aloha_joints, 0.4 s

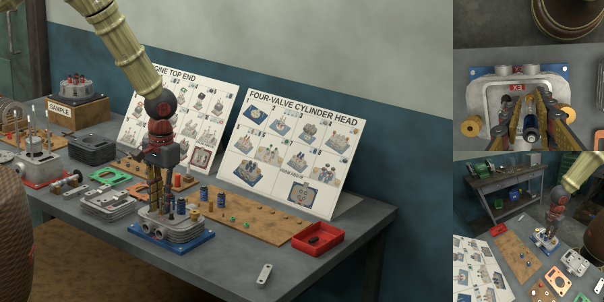R joints -13 13 39 97 0 30 -36, 520 114 89, 0 0 -100, -75 66 0, 22. Torso joints 252. Base. Camera 596 -1530 929, 5 92 -38, 100 -4 3
[-0.226, 0.226, 0.687, 1.698, 0.005, 0.527, -0.628, 0.17, 0.252, 0.000, 0.000, 0.000]

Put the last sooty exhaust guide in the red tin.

[-0.226, 0.166, 0.651, 1.722, 0.004, 0.600, -0.627, 0.17, 0.252, 0.000, 0.000, 0.000]
